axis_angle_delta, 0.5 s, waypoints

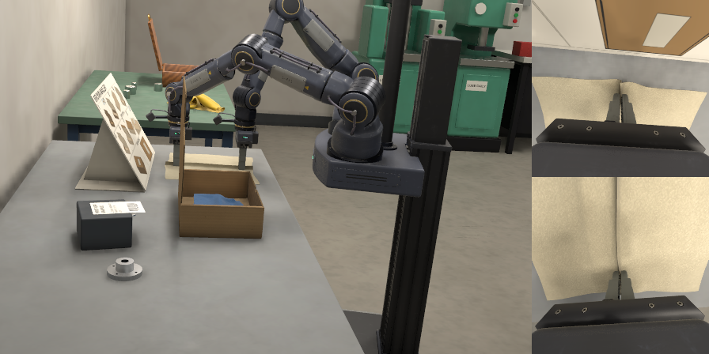R 406 -42 813, 0 0 -100, 20 -98 0, 2. L 612 -7 813, 0 0 -100, 20 -98 0, 3. Base. Camera 157 2003 1392, 8 -96 -28, -99 -10 8

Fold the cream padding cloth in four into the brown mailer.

right position: -0.2 -1.3 5.7; rotation: -0.35 0.83 0.44 0.2; gripper: 0.5
left position: -0.3 -1.2 5.5; rotation: 0.19 0.98 -0.03 0.4; gripper: 0.0
base: 0.0 0.0 0.0
